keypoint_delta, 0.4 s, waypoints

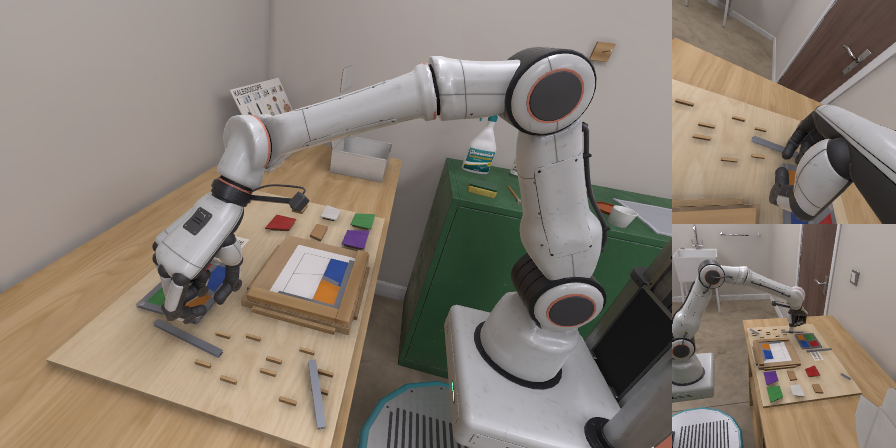R -167 437 411, 3 100 5, -61 6 -79, 6, tips 25 47 155, 25 86 157, 9 62 106, -14 57 93, -31 56 85. Base. Camera 484, 6 51 86, 99 -12 0

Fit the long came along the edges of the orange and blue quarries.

R465515478483503488497500490t500500500i500500500m500500499r501500500l501500500 B500500500
